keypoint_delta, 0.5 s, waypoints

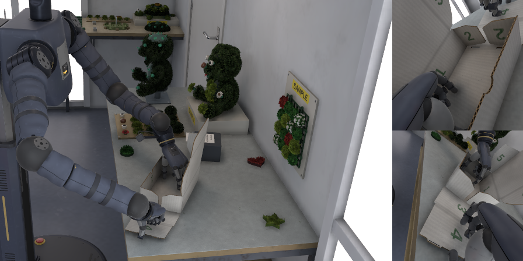R -82 1030 1333, 5 99 13, 29 -14 95, 31, tips 16 14 108, 16 78 107, 6 44 74, -10 40 66, -22 39 60. L -15 1022 1608, 1 100 0, -64 1 77, 49, tips 14 -2 124, 14 -88 125, 6 -44 72, -10 -40 65, -21 -40 58. Base. Camera 1038, 3 45 89, 100 -7 0

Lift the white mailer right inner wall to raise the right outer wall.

R500470493514496550510480538t499503498i500500500m500500499r500501500l500500499 L500520503498499501492503508t500498500i501500501m500500500r500500499l501500499 B500500500
